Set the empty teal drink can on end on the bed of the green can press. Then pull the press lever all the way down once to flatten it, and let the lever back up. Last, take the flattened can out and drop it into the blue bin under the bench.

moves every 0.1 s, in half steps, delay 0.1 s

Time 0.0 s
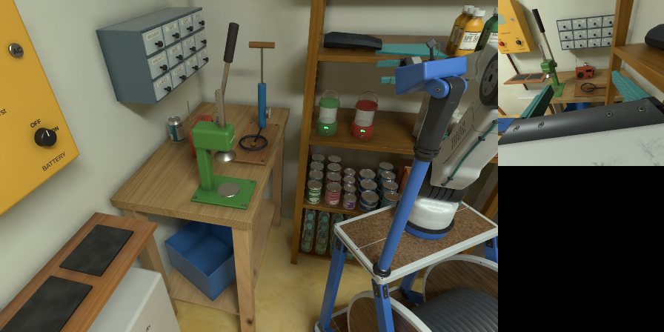C536 R607584505403507521520485597110

hold
R493504501499498497500
R481508505496494494500
R463516511494488489500
R447524513492486484500
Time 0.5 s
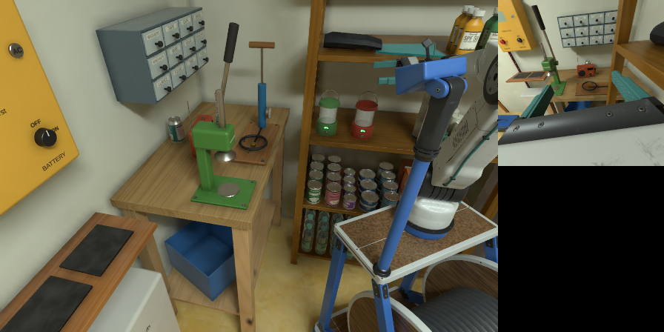C536 R603585506402511518516486598110

R432530513492488477500
R423532514494490472500
R416534515495492470500
R413534516497494471500
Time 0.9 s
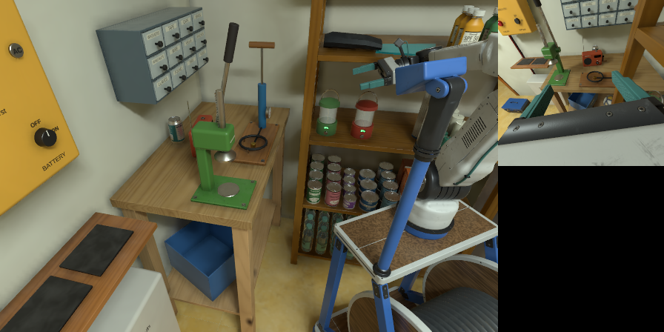C536 R588592509405529508505490599110

R408532518498498473500
R402532522498500473480
R399532525500500474500
R398532527501502477461
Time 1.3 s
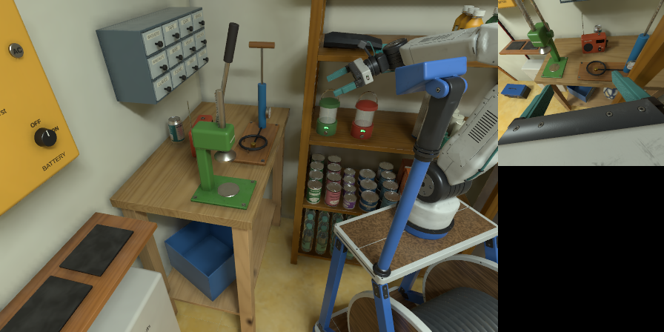C536 R566599513413549505500491600110

R397532529502502479500
R396532533501504481460
R397532535502506484468
R397530535504504486462
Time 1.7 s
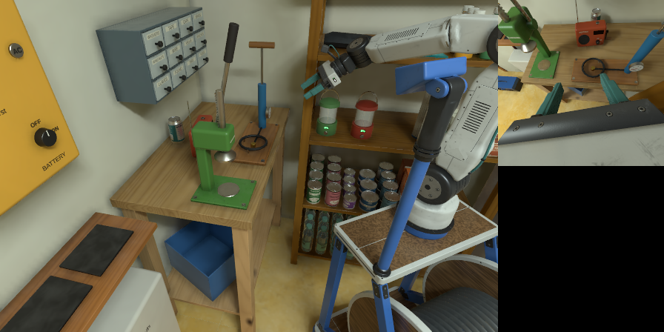C536 R543607520422562507501490599055

R396530537505504489500
R397532540504506491480
R398532542504506491500
R399530545504504491500
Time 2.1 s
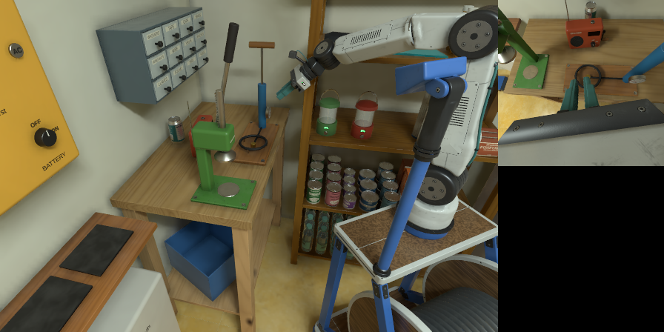C536 R521614528428569511503487599012

R400530547503502493500
R404532549502502496500
R409532553502502496500
R410530556500502496500
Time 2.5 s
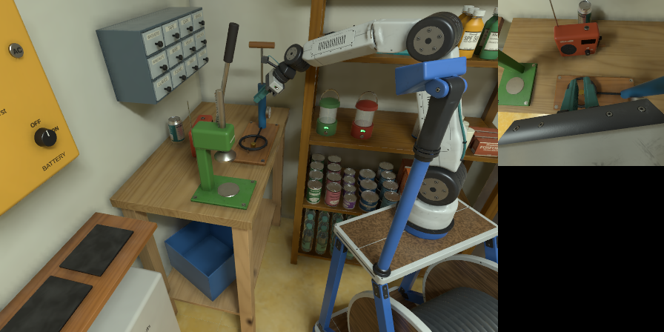C536 R499620538432572513504485599012

R410534560
R410534560498500499500
R413534559498498499500
R416534561498498499500
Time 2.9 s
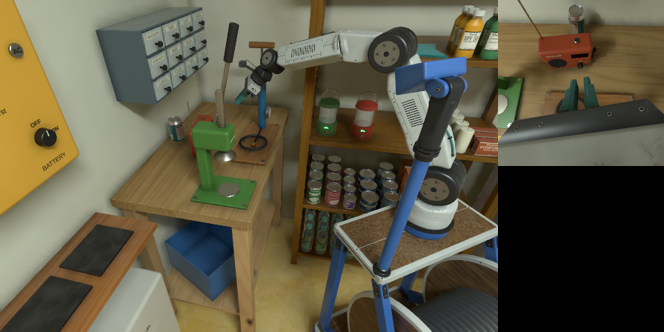C536 R478628551434574513503486599012

R418536561497500501500
R418540561497498503500
R422542558498496506500
R426544554497496507500
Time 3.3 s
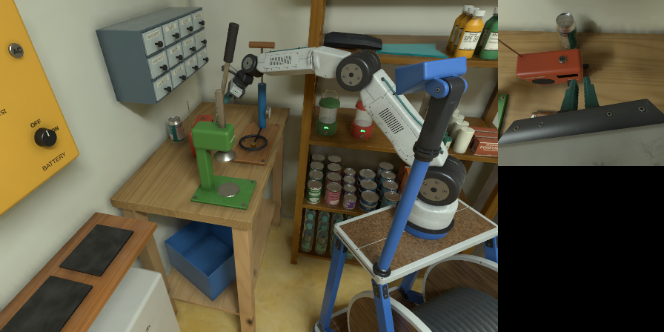C536 R460636565434574509501489599012

R434544544494496510500
R442544536493496512500
R451542525492494514500
R458544513489492515500
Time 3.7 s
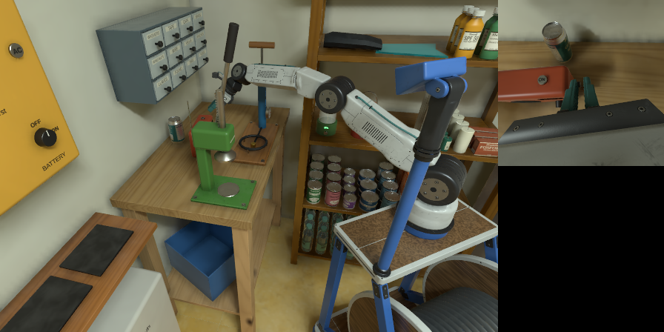C536 R446646574429570504499493600012

R467538506490492513500
R476526501494494510500
R487514499495498507500
hold
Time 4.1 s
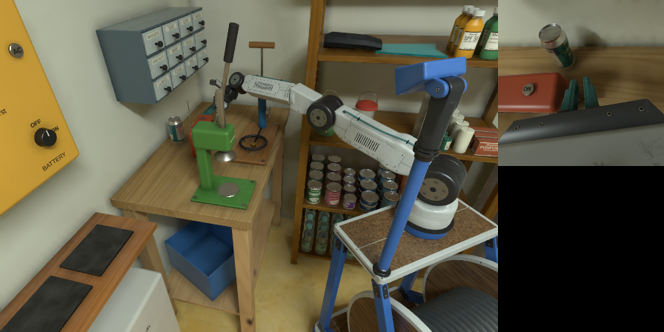C536 R439654575423564495494500600012

hold
R500498500
hold
R499500497
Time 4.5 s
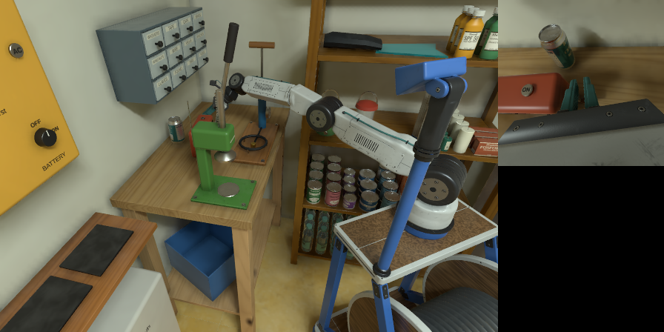C536 R439654575423563495494500600012

R499500491
R501498483
R501498472
R502500464
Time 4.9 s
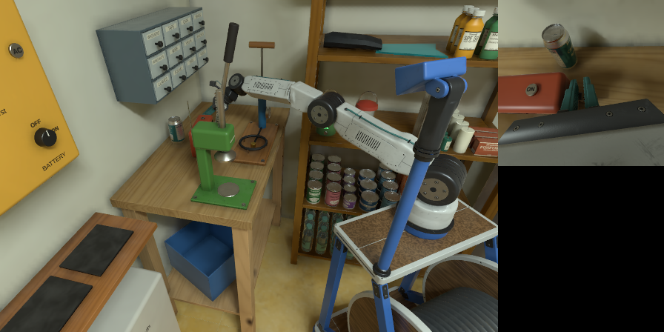C536 R439654572423563495494500600012

R502500458
R498504447500498500500
R500500448
R502500449
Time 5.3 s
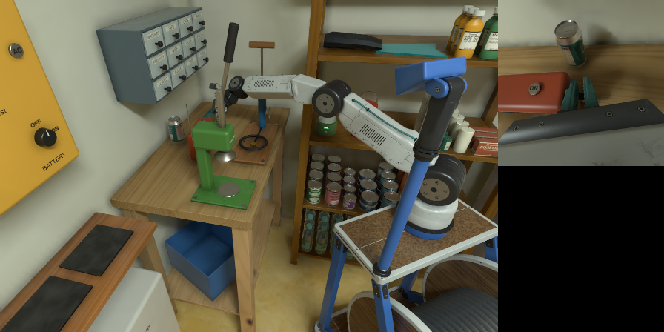C536 R439654564422563496494500600012

R500500448
R500500448
R500498448
R500498448
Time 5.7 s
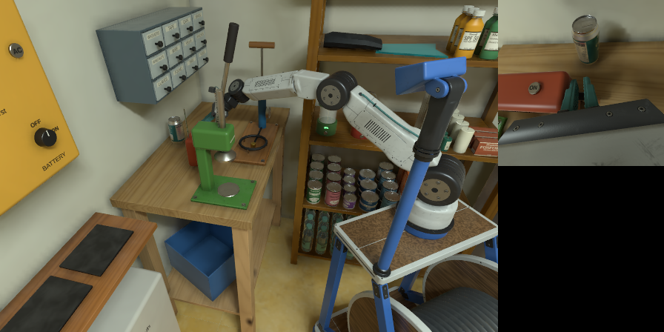C536 R440654553422563496494500600012

R500498448
R500500452
R499500461
R499498471
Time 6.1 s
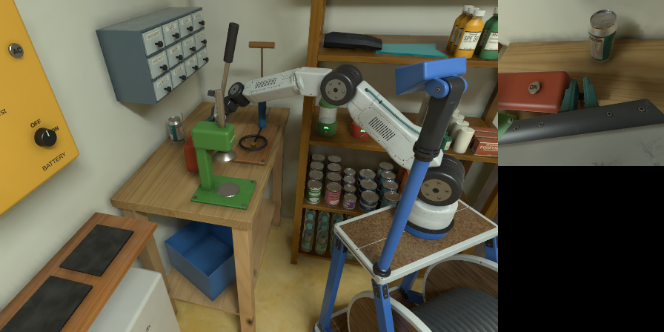C536 R440654544422563496494500600012

R499500491
R499498508
hold
hold
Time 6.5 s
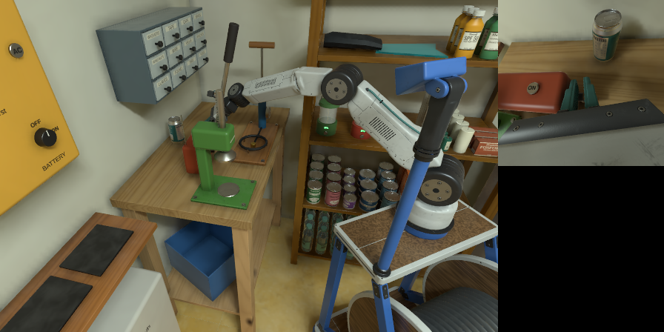C536 R440654543422563495494500600012

R499500502
R494498515499500502500
R487496527498502504500
R472500541497502507500
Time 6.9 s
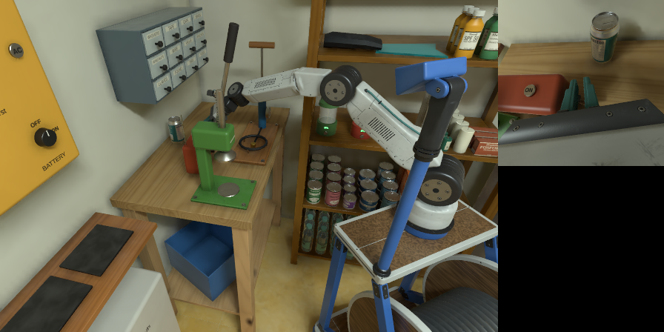C536 R439654545422562495494501600012

R459502548495502511540
R449512550494506515540
R447512543496508516540
R457512532499508513540
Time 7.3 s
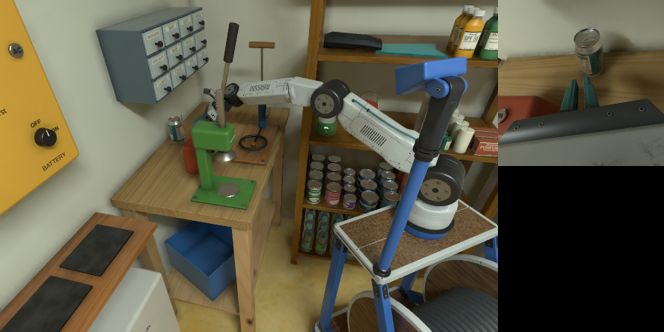C536 R429655555417555496497504600012

R468508519500506511540
R484502508500504506540
R497502503499502502536
hold
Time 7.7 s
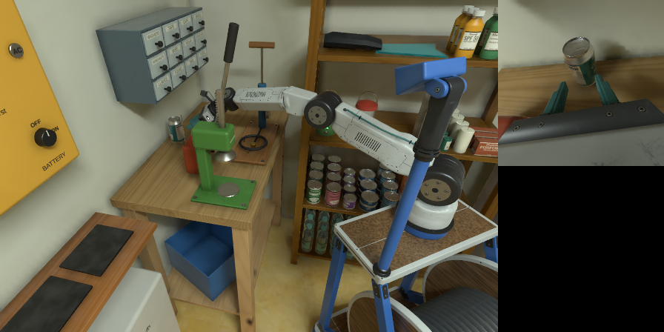C536 R424657559413550499501504600052

hold
hold
hold
hold
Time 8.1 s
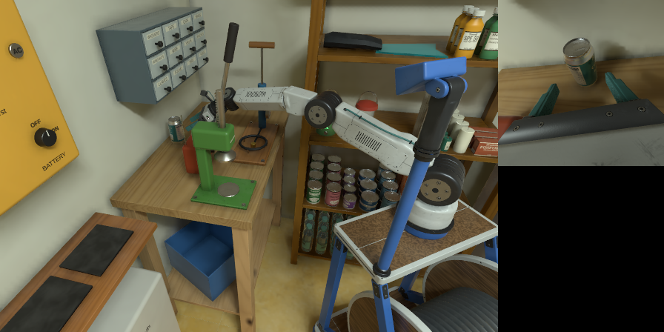C536 R424657559413550499501504600088

R488504504501502503500
R474508506501504507500
R461514505502508512500
R450512505502514516500
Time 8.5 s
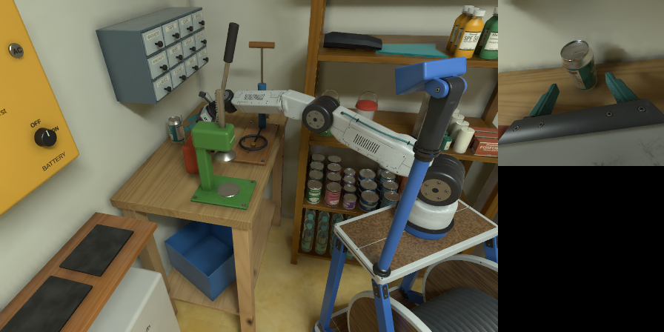C536 R420658560412547501503504600088

R445512503503518519500
R449508503506520518500
R462504504505522513500
R472504504505522509500
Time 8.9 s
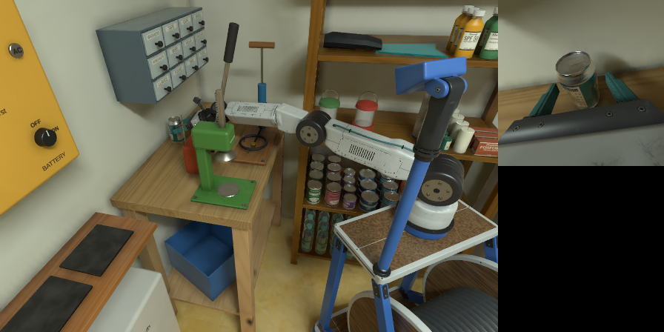C536 R409661560408536515516502599088

R482500506506520507500
R488502504505514504500
R493500501501508503500
hold
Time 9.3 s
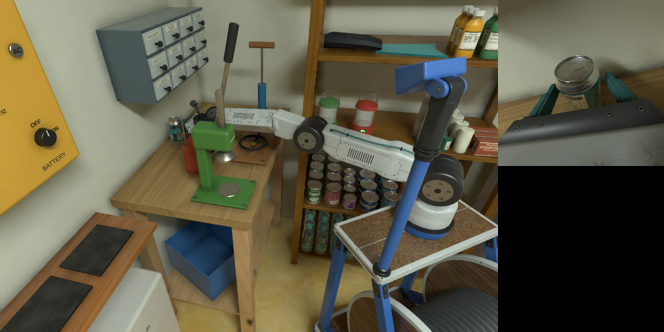C536 R405661561409531527529500596088

hold
R502498501500500500475
hold
hold
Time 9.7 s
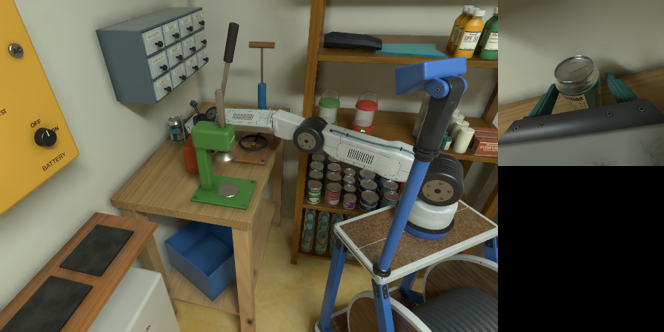C536 R405661561409531528529500596088

hold
R500500500
hold
R500498500
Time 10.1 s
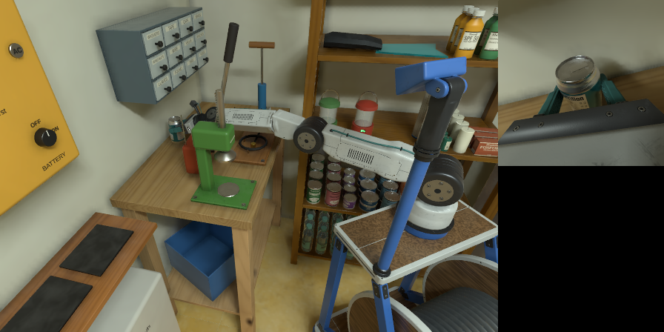C536 R405661561409531528529500596065

R501490503
R503480508502502501500
R513472516
R519470521503498499500
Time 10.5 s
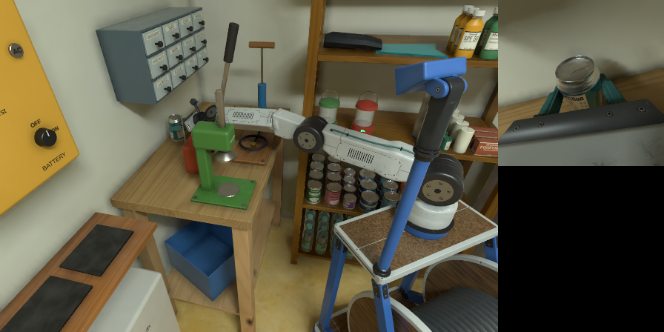C536 R406658563409530529530500595065

R522476520503496497500
R520486510502496494500
R512492503
hold
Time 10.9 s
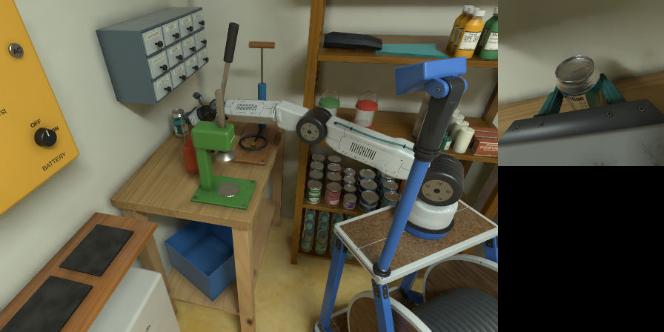C536 R410653566409532527528497596065

R500500500
hold
hold
R512496498500496496500
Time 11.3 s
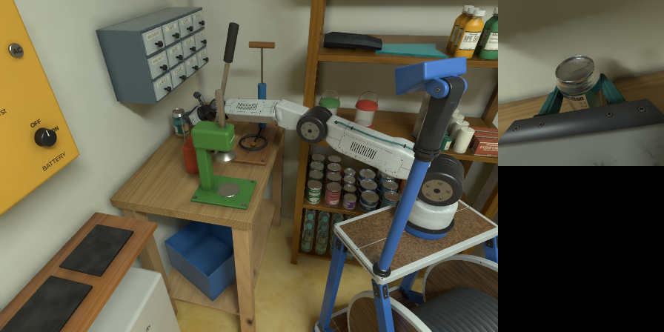C536 R410653566409532527528497596065

R524494495500490489500
R542486492501486483500
R562486487500482478500
R581476477500480478500
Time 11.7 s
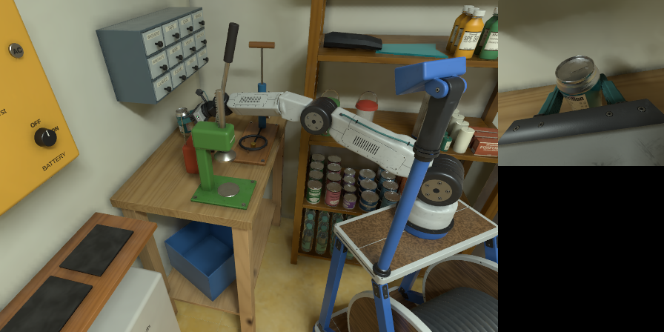C536 R417652565411541520520494598065

R593478469503478477500
R601474466504478480500
R600478461504478484500
R599482454505480489500
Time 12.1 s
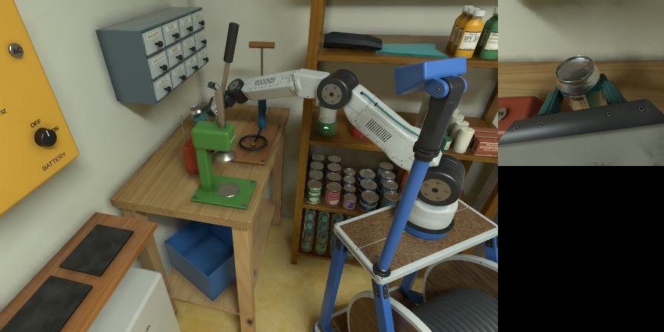C536 R438646558416553507502490599065

R592486445503480493500
R581492434500478496500
R569502422499478497500
R553508407500480500500
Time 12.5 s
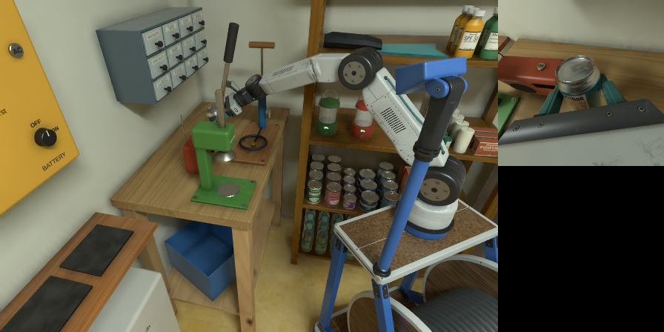C536 R457644545418557495486489598065

R540514398498480504500
R532518392498480506500
R526522390497480507500
R521524385496480509500
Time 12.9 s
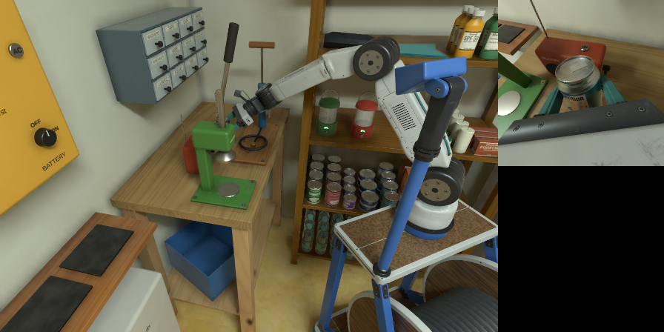C536 R466647522417554483473488595065

R519524387496482509500
R515520385495482511500
R514518387493482512500
R511516396493482512500
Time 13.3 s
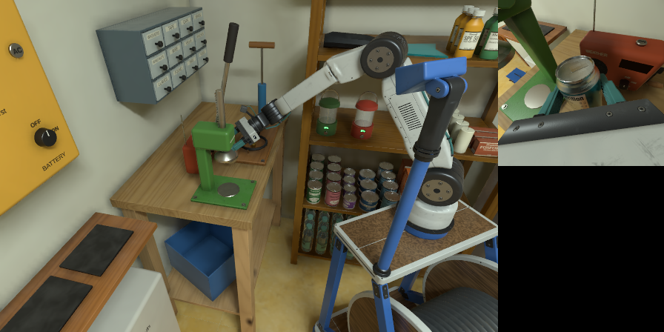C536 R470652497417546470461488591065

R508510408492486510500
R504506422488490508500
R502500432484490506500
R500502437485492505500
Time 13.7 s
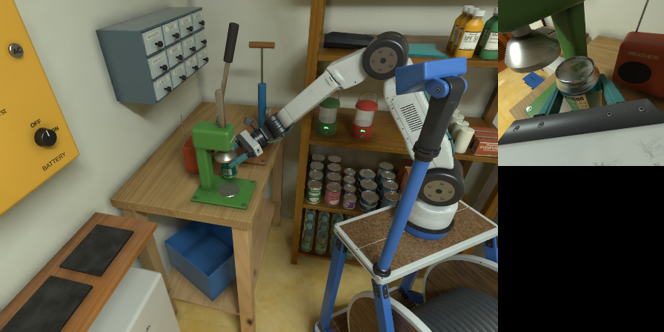C536 R472654477417537459453492588065

R499502439488494504500
R500504448491494501500
R499504461494494500500
R500508474496496500500
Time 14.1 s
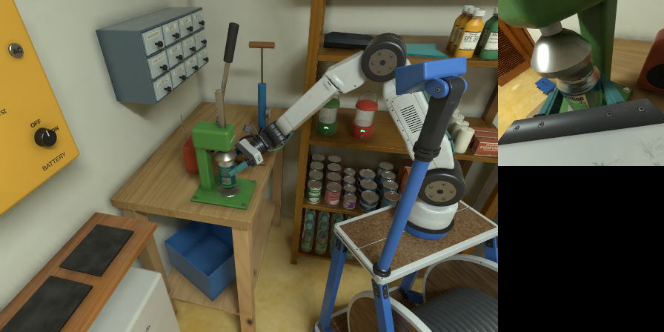C536 R472655465418532452449499586065

R501512487497498501522
R501508498
R500502500
hold
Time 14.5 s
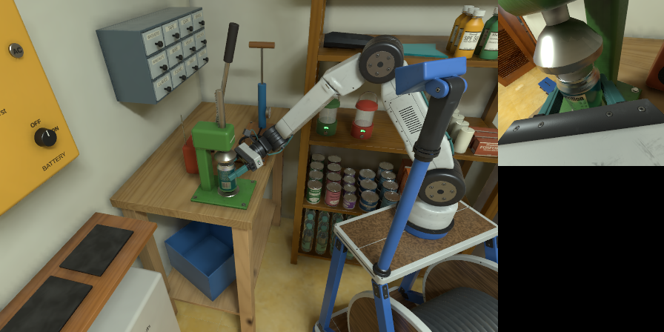C536 R472657462419531450447500585065

hold
hold
hold
hold
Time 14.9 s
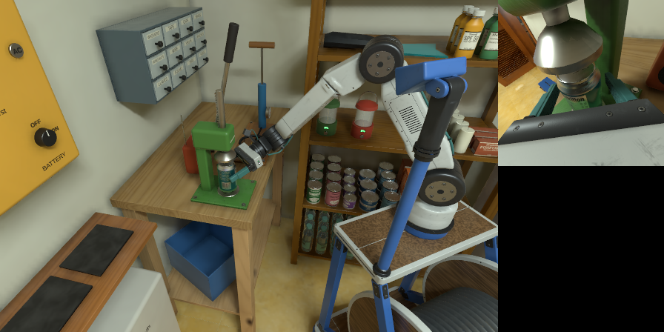C536 R472657462419531450447500585087

hold
hold
R514502508501498498500
R529502519502496494500
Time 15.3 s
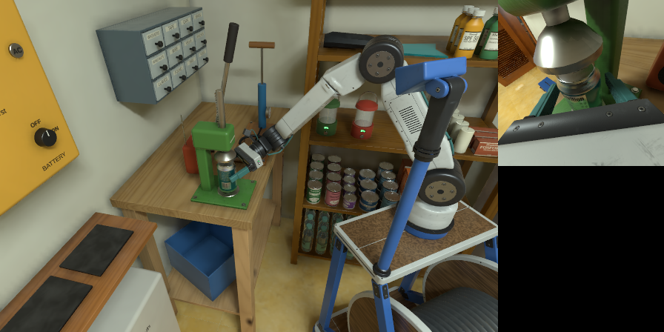C536 R472657463419531450447500585087

R541504532506494492500
R543508542510492491460
R534512553512492488460
R520512560512494486460
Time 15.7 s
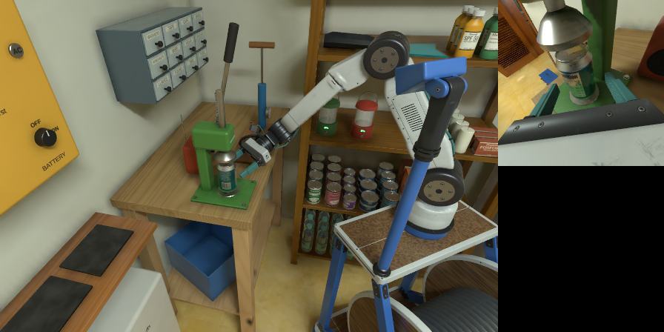C536 R481658471424539448443499582087

R499514565512500488460
R478514563511504489466
R460514555508510490500
R446512547508514492500
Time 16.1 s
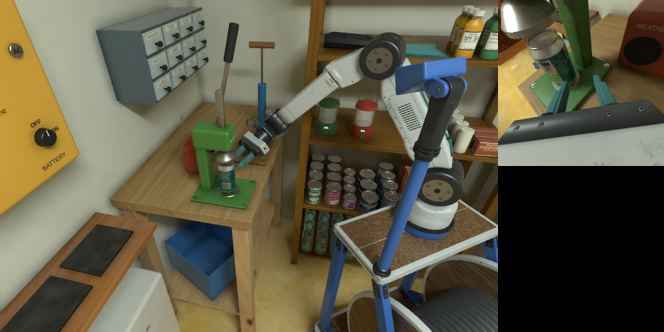C536 R479661485428550452443497582047

R437512528505516493500
R429510510500516496500
R420512490497518497500
R412514477496520498500
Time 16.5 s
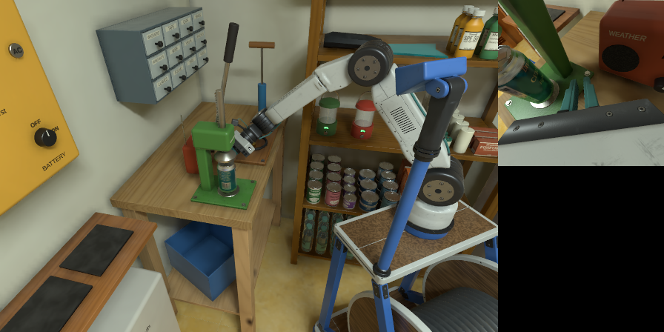C536 R464664489425554462453498588012

R417508474496520500500
R430506482497520501500
R449504492499516502500
R468502498501512503500
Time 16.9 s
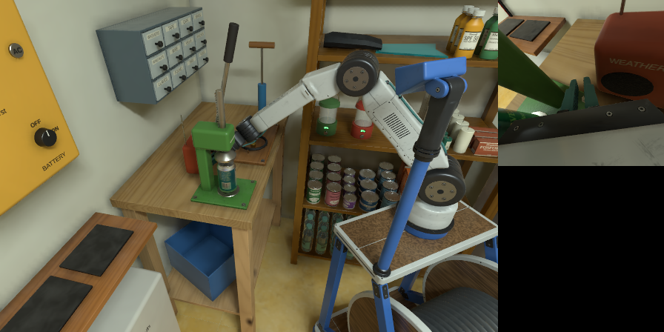C536 R447666485421554471467501594012

R484500502
hold
hold
hold
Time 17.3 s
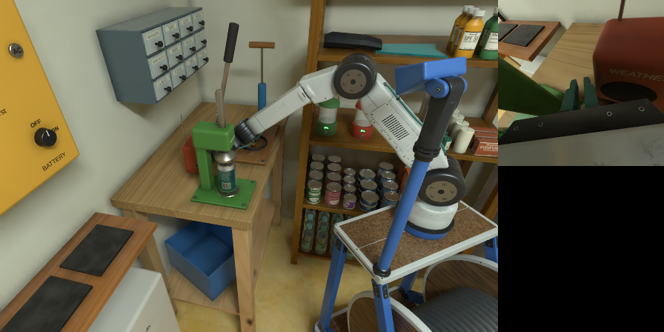C536 R444666485419553475470500596012

R501498509
R501496520
R498496532
R495498543500502500500
